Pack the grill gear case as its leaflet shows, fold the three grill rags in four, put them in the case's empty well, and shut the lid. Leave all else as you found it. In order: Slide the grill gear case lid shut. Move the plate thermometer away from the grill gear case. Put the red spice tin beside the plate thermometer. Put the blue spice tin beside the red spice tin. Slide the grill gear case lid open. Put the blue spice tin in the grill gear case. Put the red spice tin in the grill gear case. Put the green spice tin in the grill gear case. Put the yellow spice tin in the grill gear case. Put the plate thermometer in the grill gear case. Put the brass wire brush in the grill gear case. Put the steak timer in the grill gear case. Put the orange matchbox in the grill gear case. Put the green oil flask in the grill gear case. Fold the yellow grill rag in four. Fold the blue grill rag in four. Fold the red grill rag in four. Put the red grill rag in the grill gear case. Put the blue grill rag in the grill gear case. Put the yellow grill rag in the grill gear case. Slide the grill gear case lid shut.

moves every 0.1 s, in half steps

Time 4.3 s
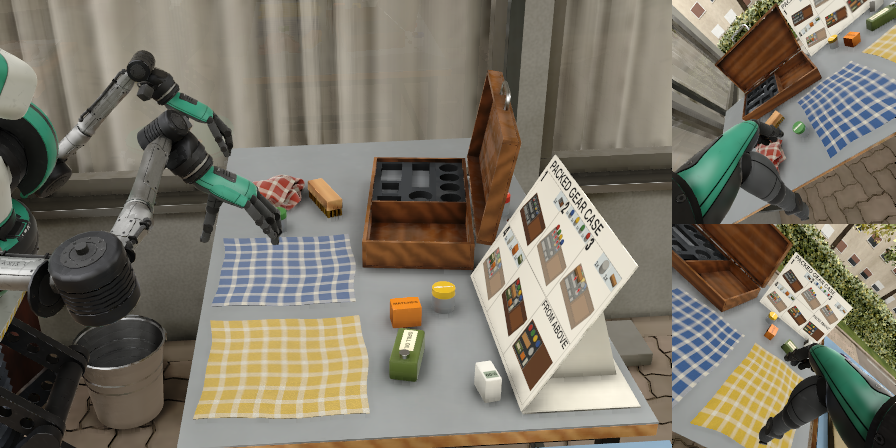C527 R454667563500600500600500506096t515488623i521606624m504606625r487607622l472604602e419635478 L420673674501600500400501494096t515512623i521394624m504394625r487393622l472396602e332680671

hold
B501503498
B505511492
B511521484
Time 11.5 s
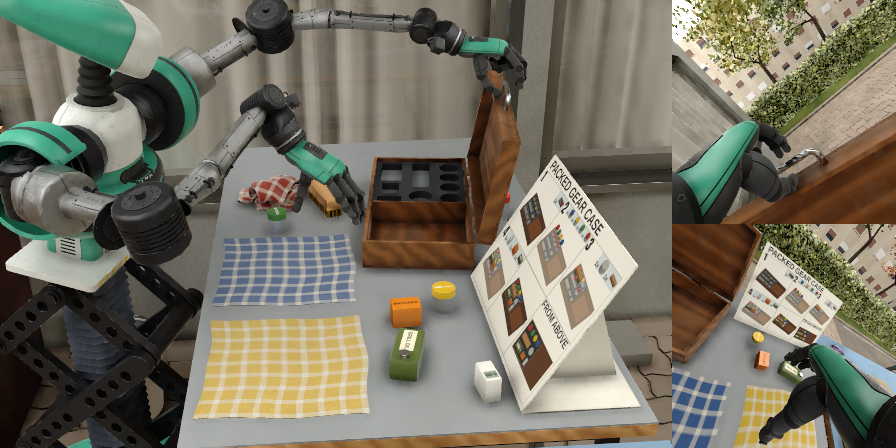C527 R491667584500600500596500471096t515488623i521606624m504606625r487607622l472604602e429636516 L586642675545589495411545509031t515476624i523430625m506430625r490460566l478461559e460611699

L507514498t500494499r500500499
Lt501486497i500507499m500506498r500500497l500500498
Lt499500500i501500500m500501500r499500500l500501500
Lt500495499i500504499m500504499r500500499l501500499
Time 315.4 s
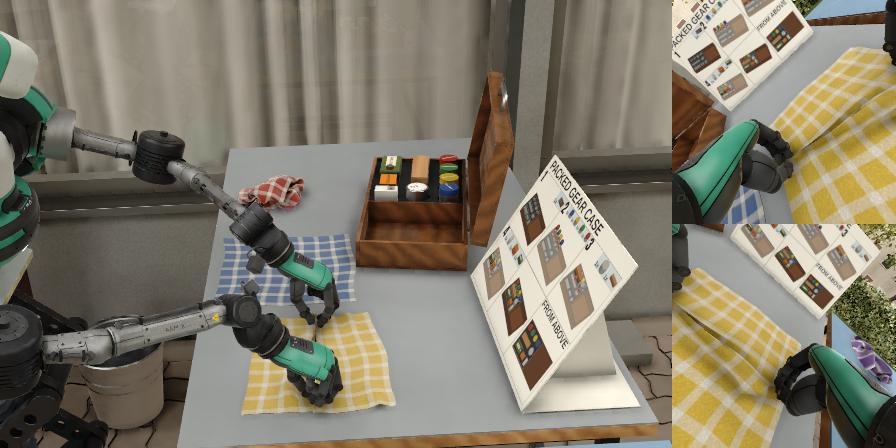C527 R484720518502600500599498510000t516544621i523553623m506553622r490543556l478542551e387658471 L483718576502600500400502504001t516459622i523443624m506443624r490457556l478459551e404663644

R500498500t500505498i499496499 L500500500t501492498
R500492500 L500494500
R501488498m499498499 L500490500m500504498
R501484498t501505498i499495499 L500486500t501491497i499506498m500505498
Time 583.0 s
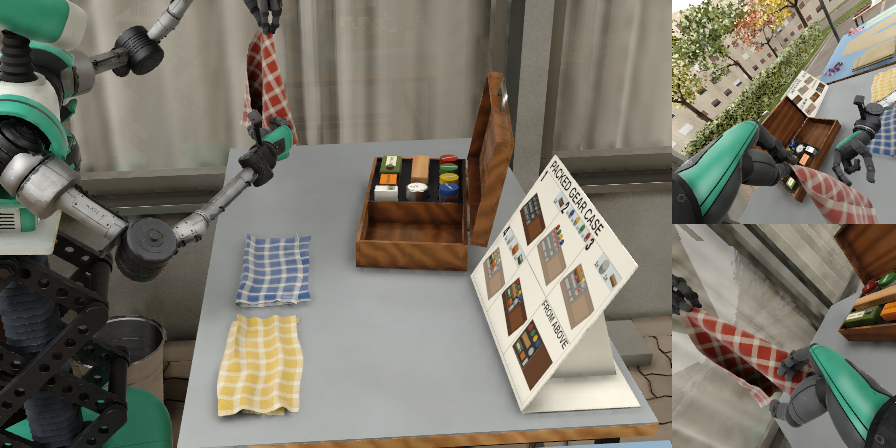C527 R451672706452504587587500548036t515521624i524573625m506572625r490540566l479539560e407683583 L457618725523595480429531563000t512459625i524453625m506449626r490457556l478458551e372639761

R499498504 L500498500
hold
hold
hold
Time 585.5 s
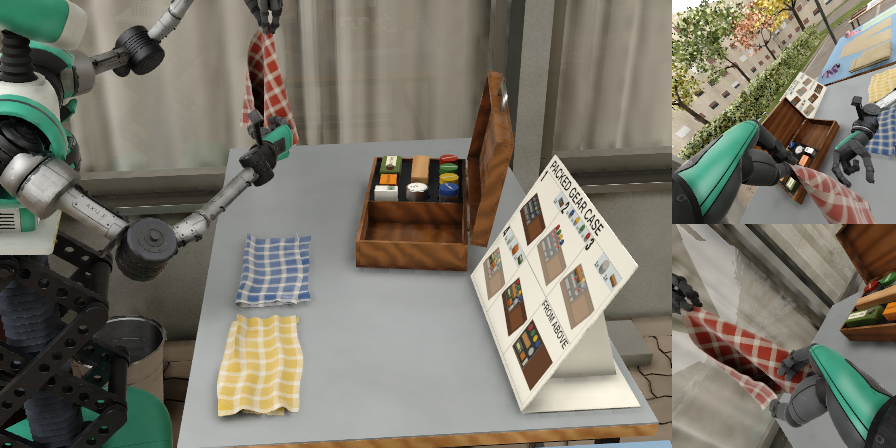C527 R451672706451504587587500549036t515521624i524573625m506572625r490540566l479539560e407683583 L457618725523595479430531564000t512459625i524453625m506449626r490457556l478458551e373639761

hold
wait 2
R497498501500506500500
R493498502500510500500
R489498502500516500500
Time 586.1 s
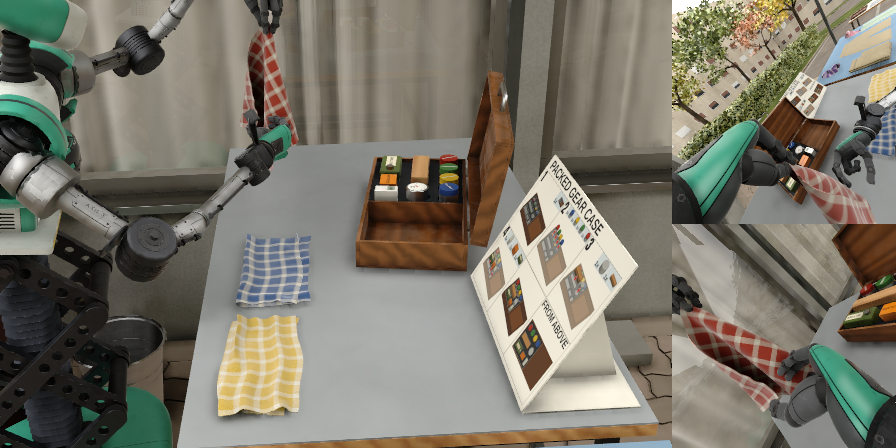C527 R451672706455504589589500545036t515521624i524573625m506572625r490540566l479539560e407682582 L457618725523595479430531564000t512459625i524453625m506449626r490457556l478458551e373639761

R485496507500518500500e527448467
R483494511500516500500e550400467
R482494508502512501500e559366479
R489498500502512501500e550360493
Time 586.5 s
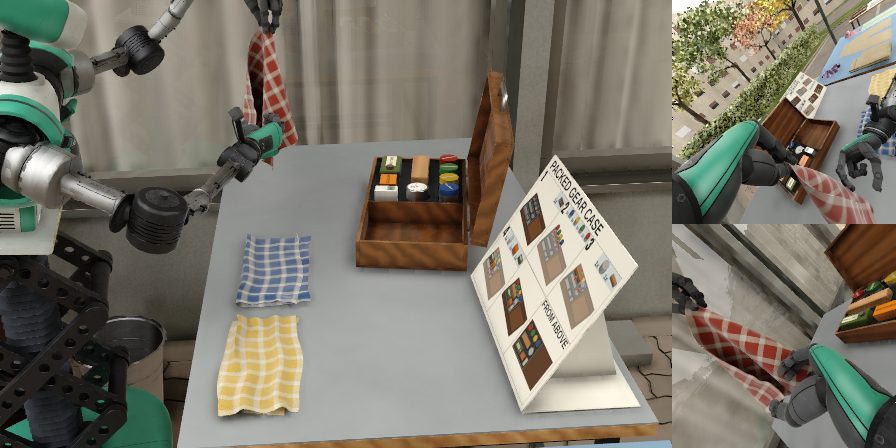C527 R448671708465502594594500535036t515521624i524573625m506572625r490540566l479539560e415665576 L457618725523595479430531564000t512459625i524453625m506449626r490457556l478458551e373639761

R495506496497516501500e532388505
R494502498498518499500
R489502502498520499500
R487500506498520499500
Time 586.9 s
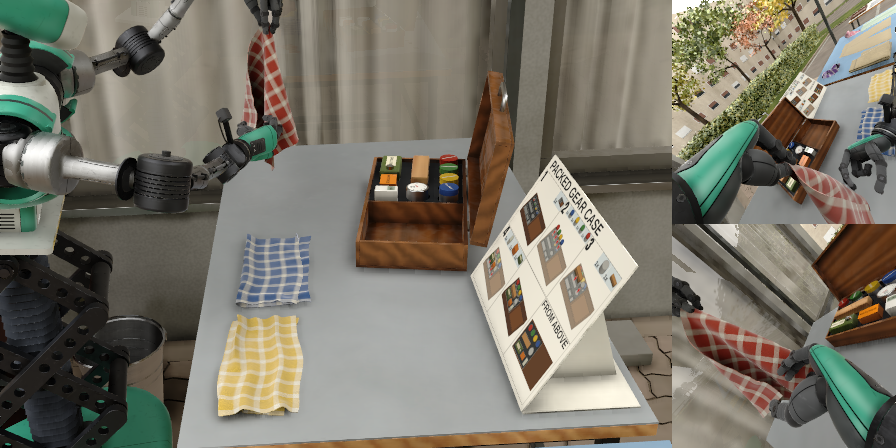C527 R448671708478503598598500522036t515521624i524573625m506572625r490540566l479539560e420647578 L457618725523595479430531564000t512459625i524453625m506449626r490457556l478458551e373639761

R487498506500520500500
R487500506500520500500
R485498505500520500500
R485498505499520502500
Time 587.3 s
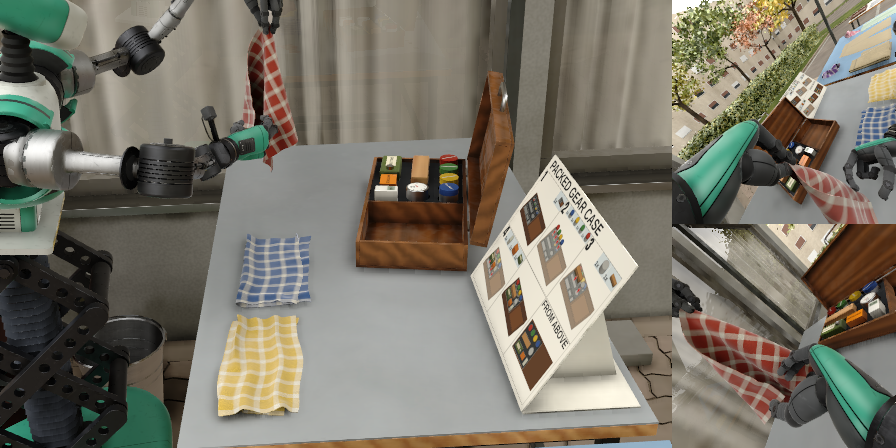C527 R446671709493503600600500507036t515521624i524573625m506572625r490540566l479539560e421643582 L457618725523595479430531564000t512459625i524453625m506449626r490457556l478458551e373639761

R485496505500520500500
R487498506500520500500e505492527
R489498507500518500500
R488498509500516500500
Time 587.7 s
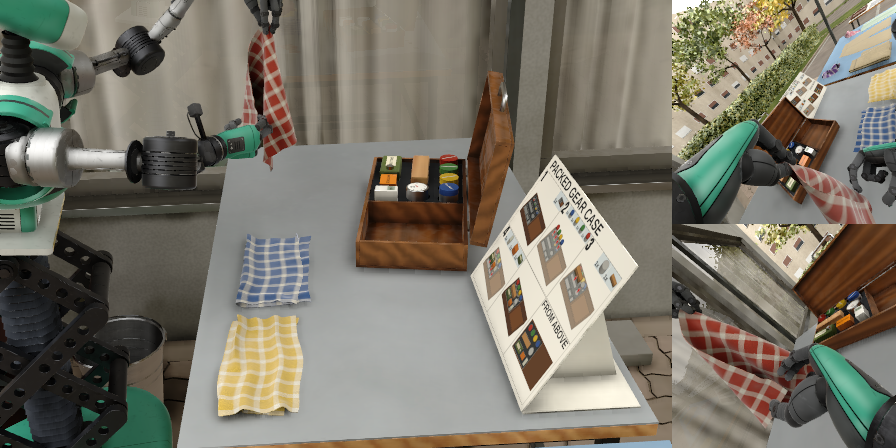C527 R444671710506503600600500494036t515521624i524573625m506572625r490540566l479539560e422642587 L457618725523595479430531564000t512459625i524453625m506449626r490457556l478458551e373639761

R486498514500512500500
R486498520
R487498523
R490500522
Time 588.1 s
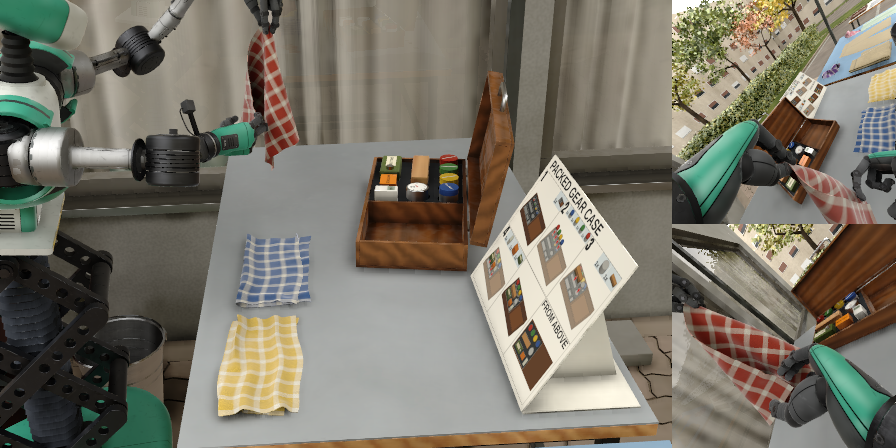C527 R441671714510504599600500490036t515521624i524573625m506572625r490540566l479539560e422643592 L457618725523595479430531564000t512459625i524453625m506449626r490457556l478458551e373639761

R493500512
hold
hold
R500498500
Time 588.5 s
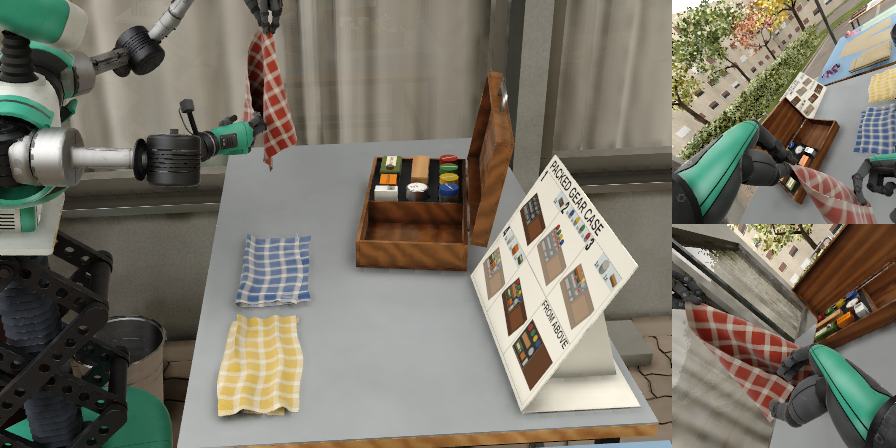C527 R441671715510504599600500490036t515521624i524573625m506572625r490540566l479539560e422644594 L457618725523595479430531564000t512459625i524453625m506449626r490457556l478458551e373639761

hold
hold
hold
hold
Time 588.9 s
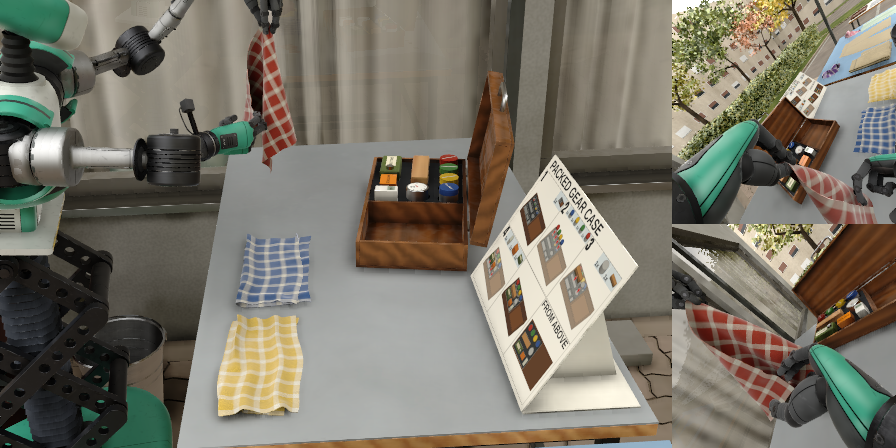C527 R441671715510503599600500490036t515521624i524573625m506572625r490540566l479539560e422644594 L457618725523595479430531564000t512459625i524453625m506449626r490457556l478458551e373639761

hold
hold
hold
hold
hold
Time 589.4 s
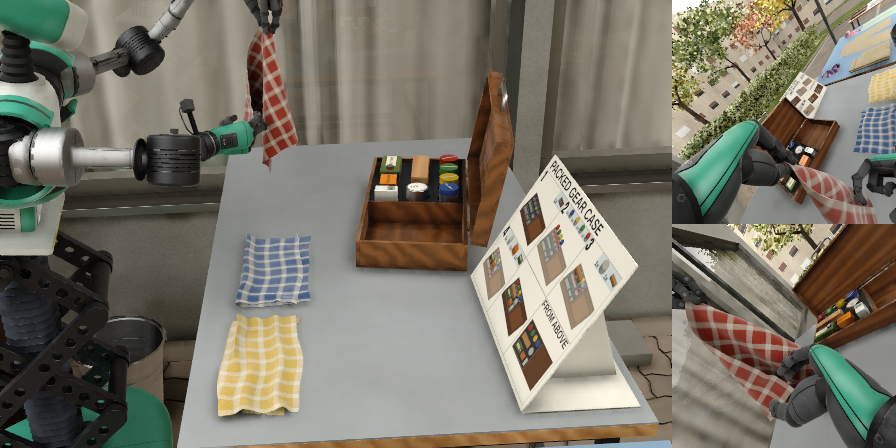C527 R441671715510503599600500490036t515521624i524573625m506572625r490540566l479539560e422644594 L457618725523595479430531564000t512459625i524453625m506449626r490457556l478458551e373639761

hold
hold
hold
hold
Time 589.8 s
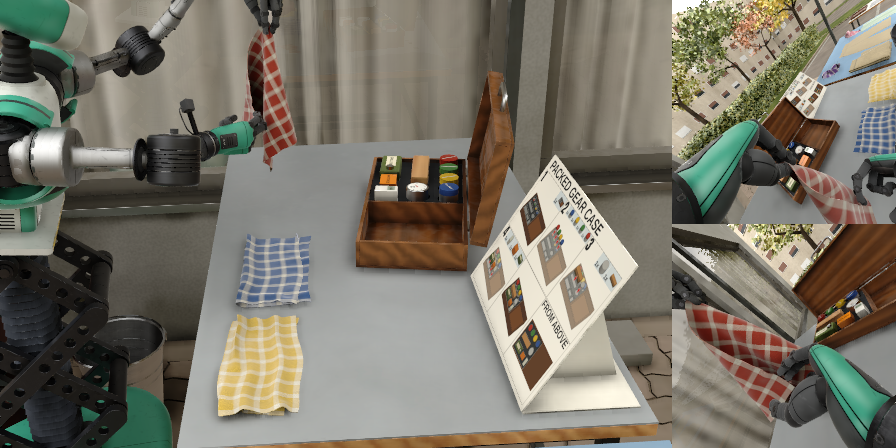C527 R441671715510503599600500490036t515521624i524573625m506572625r490540566l479539560e422644594 L457618725523595479430531564000t512459625i524453625m506449626r490457556l478458551e373639761

hold
hold
hold
hold
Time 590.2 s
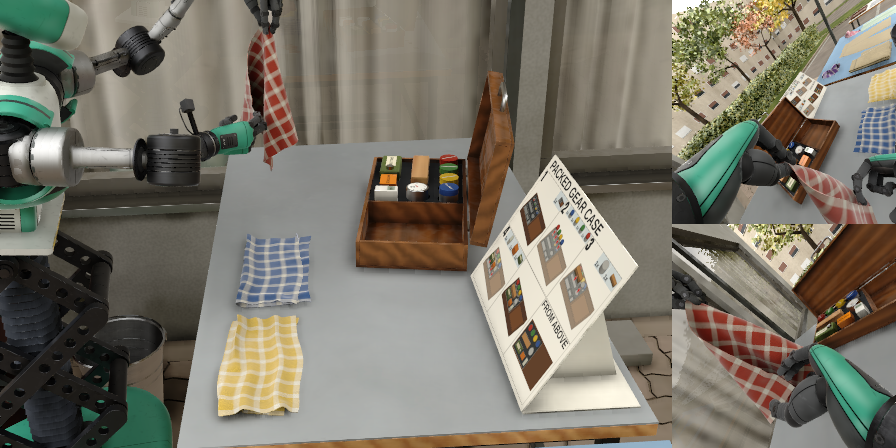C527 R441671715510503599600500490036t515521624i524573625m506572625r490540566l479539560e422644594 L457618725523595479430531564000t512459625i524453625m506449626r490457556l478458551e373639761

hold
hold
R505504504
R508508507
R507508511
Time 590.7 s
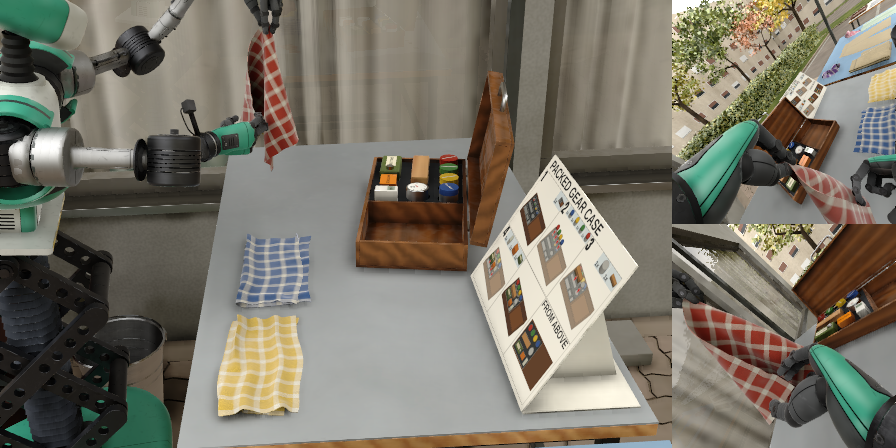C527 R442671716510503599600500490036t515521624i524573625m506572625r490540566l479539560e422644594 L457618725523595479430531564000t512459625i524453625m506449626r490457556l478458551e373639761

R501508513
R496506516e499500519
R492504516
R491504514
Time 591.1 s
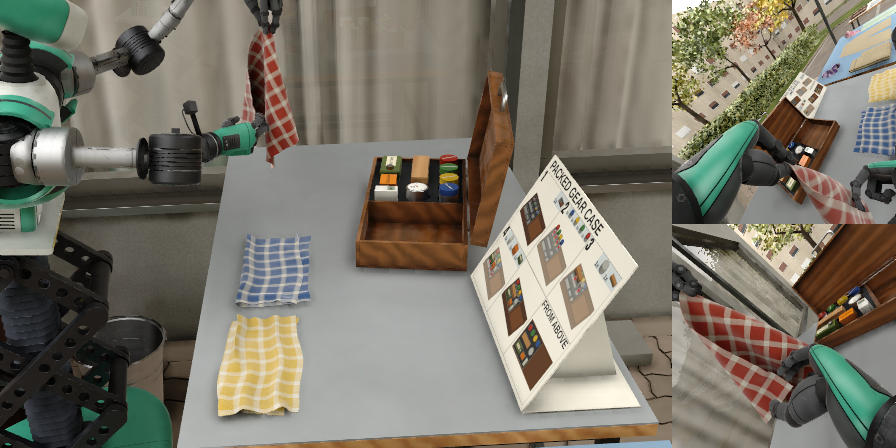C527 R442673719510503599600500490036t515521624i524573625m506572625r490540566l479539560e422645598 L457618725523595479430531564000t512459625i524453625m506449626r490457556l478458551e373639761

R491506514
R493504514
R495502513e497516508
R497500509
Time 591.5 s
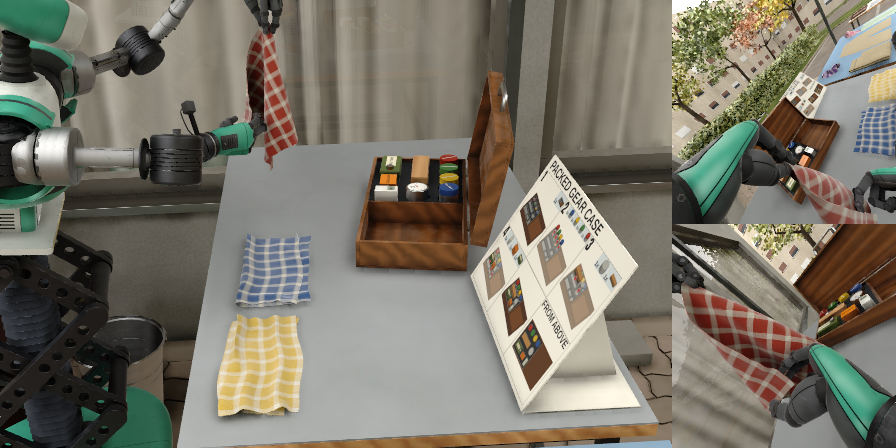C527 R440674722510503599600500490036t515521624i524573625m506572625r490540566l479539560e422647600 L457618725523595479430531564000t512459625i524453625m506449626r490457556l478458551e373639761

hold
hold
hold
hold
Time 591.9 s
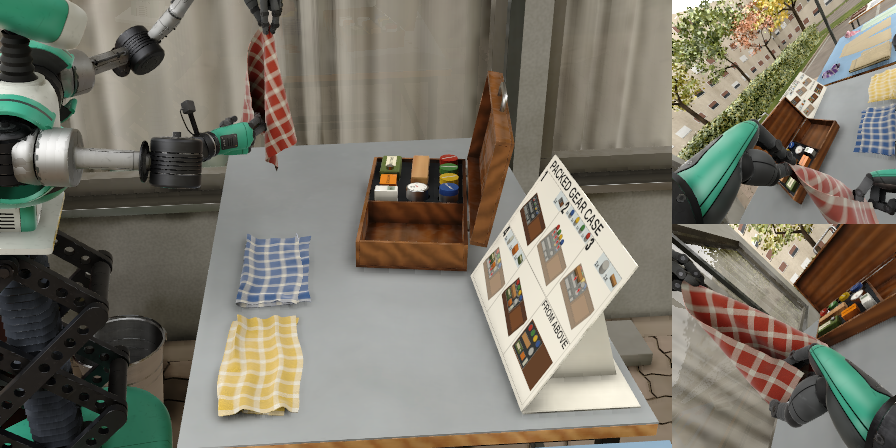C527 R440674723510504599600500490036t515521624i524573625m506572625r490540566l479539560e422648601 L457618725523595479430531564000t512459625i524453625m506449626r490457556l478458551e373639761

hold
R498500499
hold
hold
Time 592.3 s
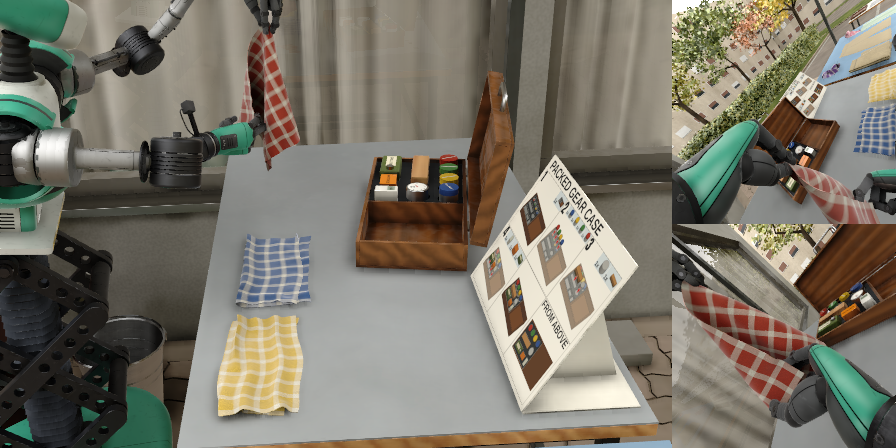C527 R440674723510504599600500490036t515521624i524573625m506572625r490540566l479539560e422648601 L457618725523595479430531564000t512459625i524453625m506449626r490457556l478458551e373639761

hold
hold
hold
hold
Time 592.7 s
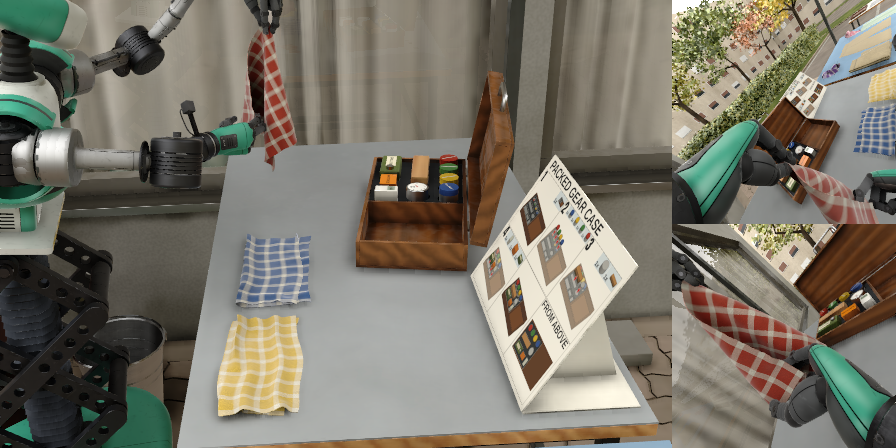C527 R440674723510504599600500490036t515521624i524573625m506572625r490540566l479539560e422648601 L457618725523595479430531564000t512459625i524453625m506449626r490457556l478458551e373639761

hold
hold
hold
hold
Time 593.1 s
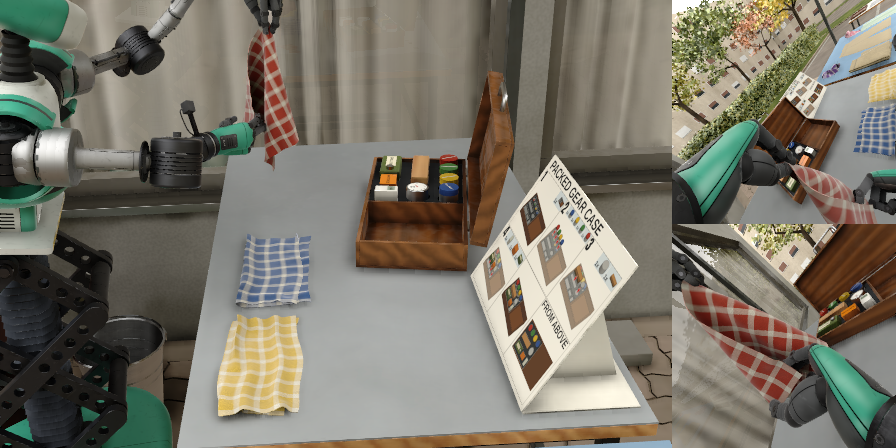C527 R440674723510504599600500490036t515521624i524573625m506572625r490540566l479539560e422648601 L457618725523595479430531564000t512459625i524453625m506449626r490457556l478458551e373639761

hold
hold
hold
hold
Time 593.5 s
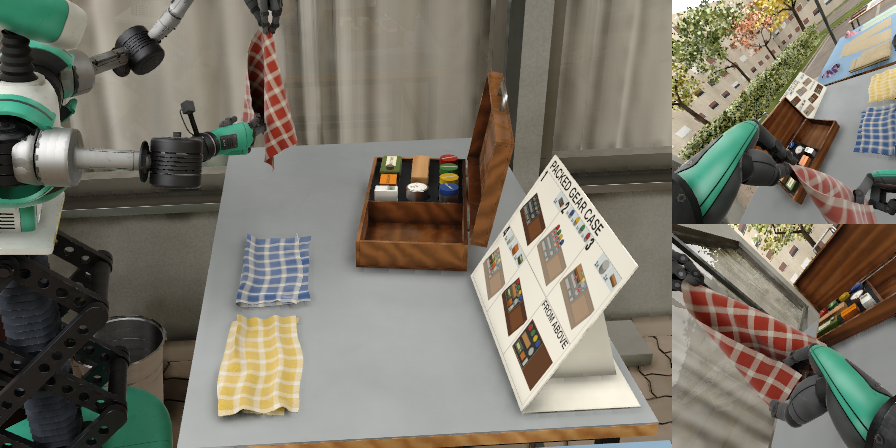C527 R440674723510504599600500490036t515521624i524573625m506572625r490540566l479539560e422648601 L457618725523595479430531564000t512459625i524453625m506449626r490457556l478458551e373639761

hold
hold
hold
hold
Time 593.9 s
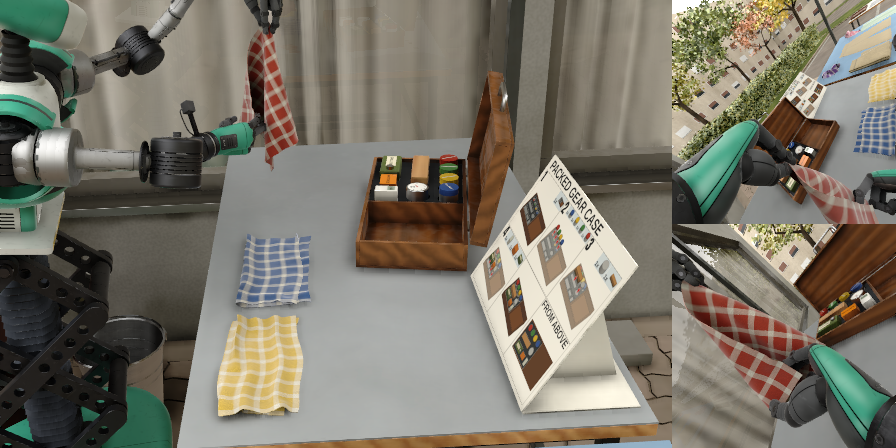C527 R440674723510504599600500490036t515521624i524573625m506572625r490540566l479539560e422648601 L457618725523595479430531564000t512459625i524453625m506449626r490457556l478458551e373639761

hold
hold
hold
hold
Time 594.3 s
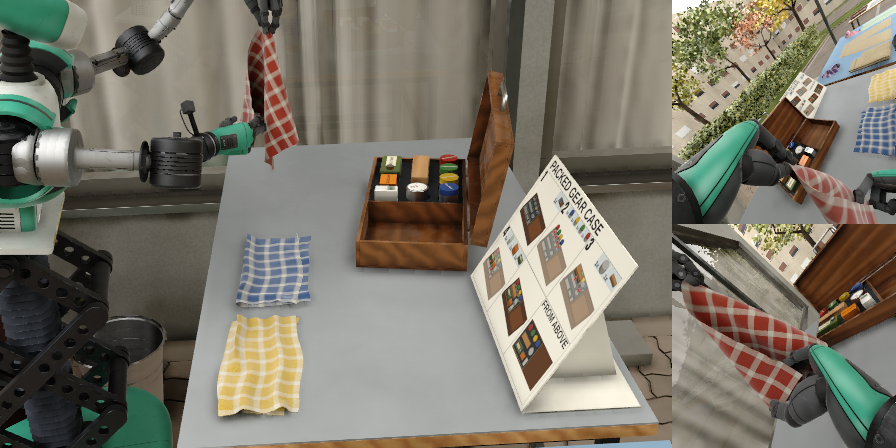C527 R440674723510504599600500490036t515521624i524573625m506572625r490540566l479539560e422648601 L457618725523595479430531564000t512459625i524453625m506449626r490457556l478458551e373639761

hold
hold
hold
hold
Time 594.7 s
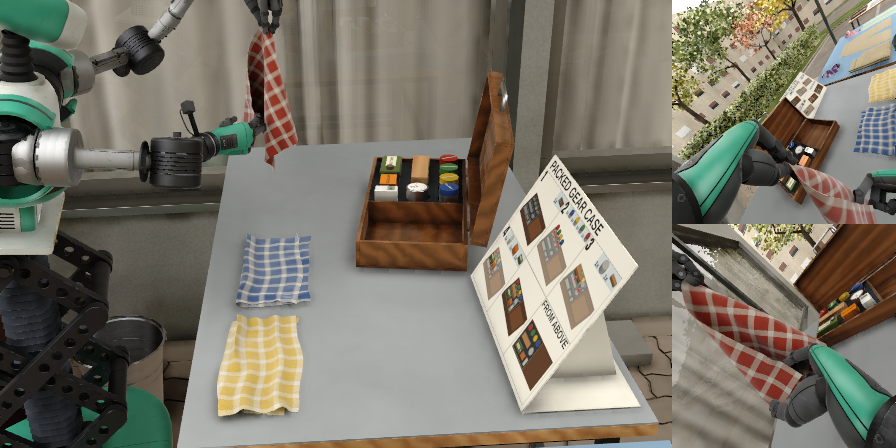C527 R440674723510504599600500490036t515521624i524573625m506572625r490540566l479539560e422648601 L457618725523595479430531564000t512459625i524453625m506449626r490457556l478458551e373639761

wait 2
R503498499t500502500i500498500m500498500
Rt500505500i500495500m500496500e499514491
R504498500
R503500499t500504500i500495500m500496500e498520493
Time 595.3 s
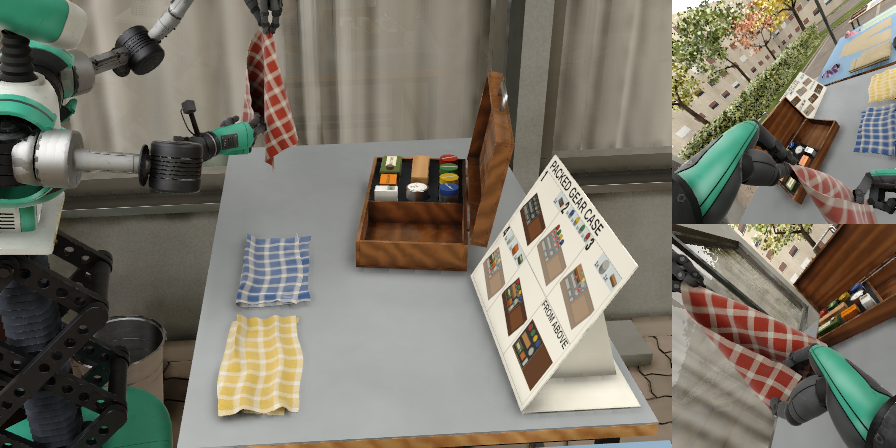C527 R440674722510504599600500490029t515525624i524569625m506569625r490540566l479539560e422650600 L457618725523595479430531564000t512459625i524453625m506449626r490457556l478458551e373639761

R504498500t500504500i500495500m500496500
R503500499t500504500i500495500
R504500500t500504500i500495500m500496500
R503500499t500504500i500495500m500496500
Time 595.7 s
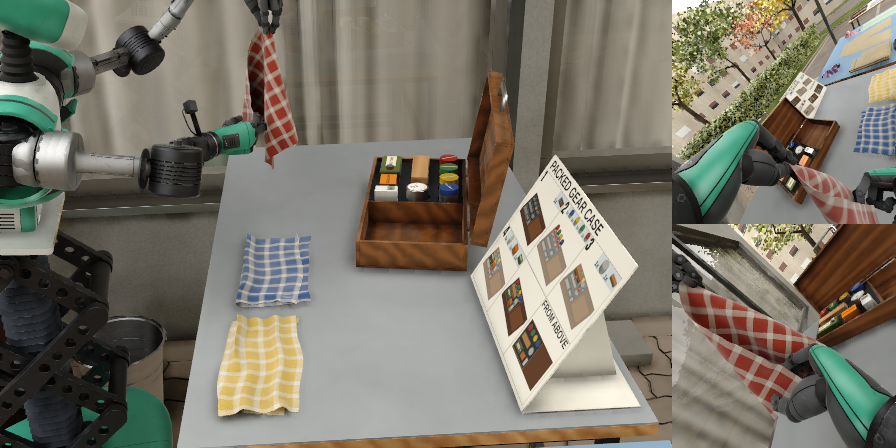C527 R441674722510504599600500490020t515529624i524563625m506565625r490540566l479539560e422651599 L457618725523595479430531564000t512459625i524453625m506449626r490457556l478458551e373639761

R503500499t500504500i500495500m500496500
R503500499t500504500i500495500m500496500
R504500500t500504500i500495500m500496500
Rt499504500i500495500m500496500
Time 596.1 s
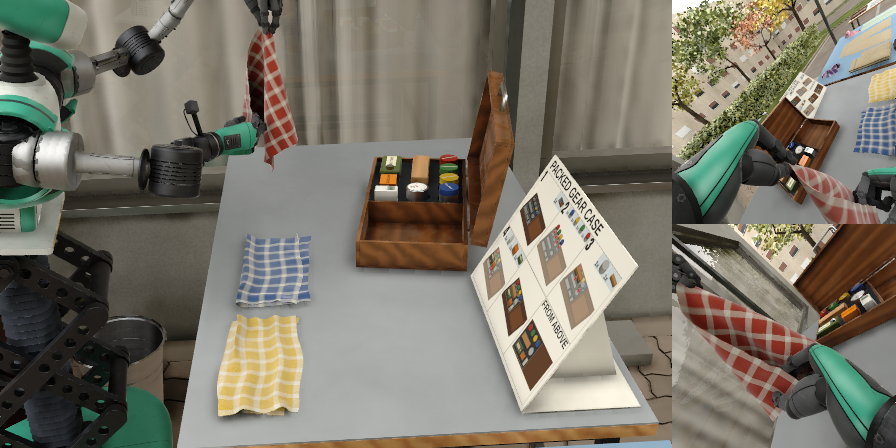C527 R442674722510504599600500490010t516534624i524557626m506560625r490540566l479539560e421651599 L457618725523595479430531564000t512459625i524453625m506449626r490457556l478458551e373639761

Rt499504500i500495500m500496500
Rt500504500i500494500m500496500
Rt500504500i500494499m500496500
Rt500504500i500494498m500496500
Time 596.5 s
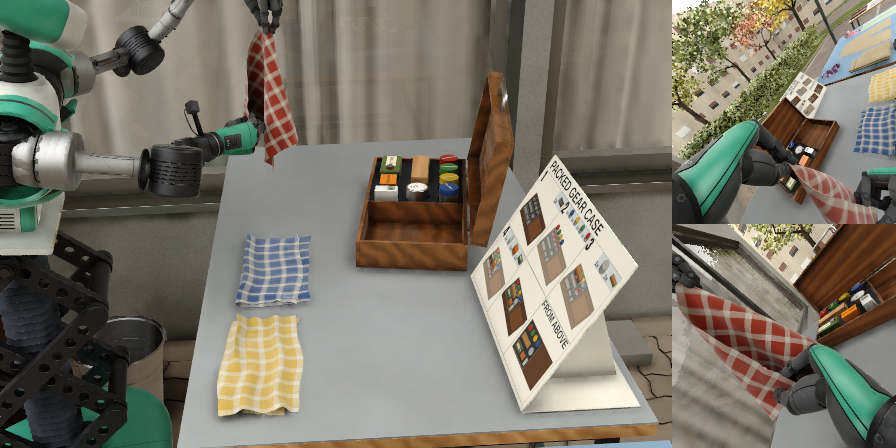C527 R442674722510504599600500490000t515538625i524551626m506555625r490540566l479539560e421651599 L457618725523595479430531564000t512459625i524453625m506449626r490457556l478458551e373639761

Rt500505500m500495501
Rt500507500m500495500
Rt500503499m500494499
Rt501507498i498499500m500496498
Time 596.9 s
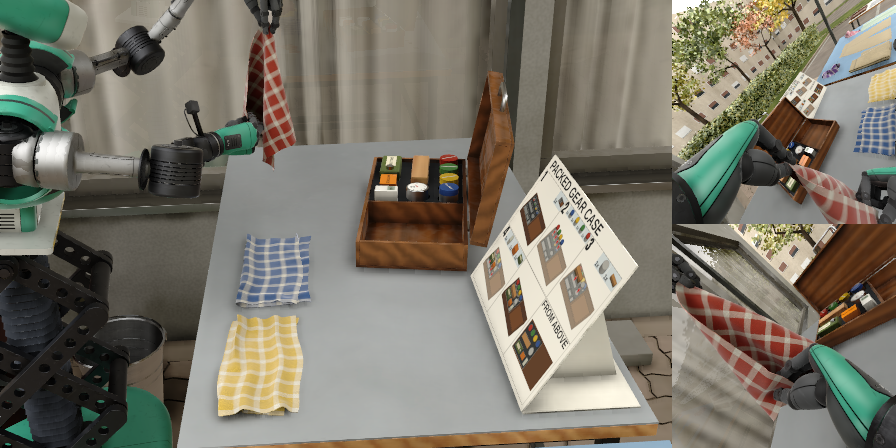C527 R442674722510504599600500490000t514538626i525550625m507553627r490540566l479539560e421651599 L457618725523595479430531564000t512459625i524453625m506449626r490457556l478458551e373639761

Rt502513496i497496499m499494497r500501499l500501499
Rt502519494i497494498m499493496r500500497l501500497
Rt503520493i497492497m499492496
Rr500500497l501501497
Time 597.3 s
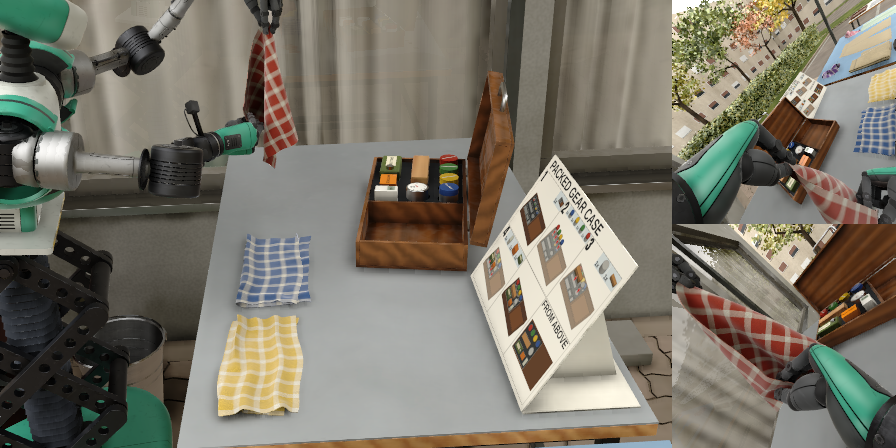C527 R442674722510504599600500490000t514539626i524550626m507552626r490540564l479539557e421651599 L457618725523595479430531564000t512459625i524453625m506449626r490457556l478458551e373639761

Rr500500497l501501497
Rr500500497
Rr500500497l500500498
Rr500500497l500500498
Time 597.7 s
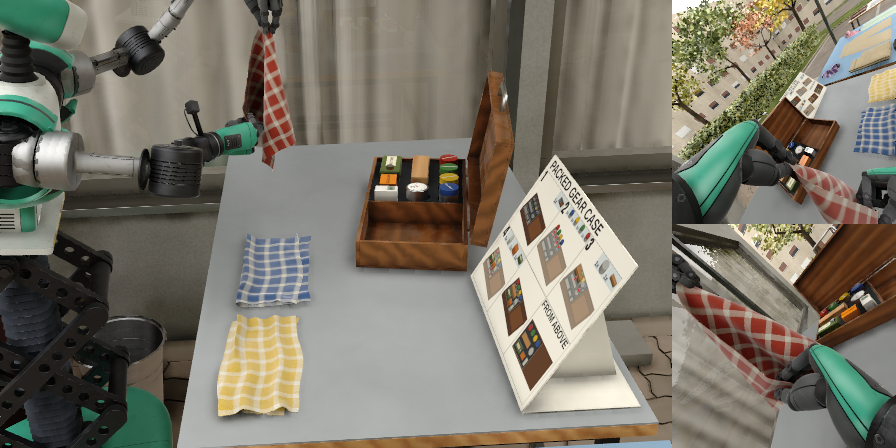C527 R442674722510504599600500490000t514539625i523551626m507552626r490540560l479540554e421651599 L457618725523595479430531564000t512459625i524453625m506449626r490457556l478458551e373639761

Rl500500498
Rr500501498l500501498
hold
Rl500501499
